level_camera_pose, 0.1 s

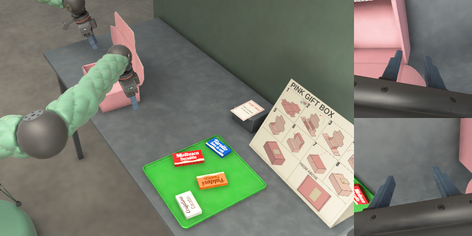R -178 939 1165, 13 99 7, -39 -2 92, 70. L -381 917 1547, 26 96 1, -17 4 99, 40. Base. Camera 1077, 0 66 75, 100 1 0
R455735541513599507461498592070 L405729637526596501483504599040 B500500500

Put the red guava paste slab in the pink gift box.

R469736531510599505466499594070 L401719644532594487522506597040
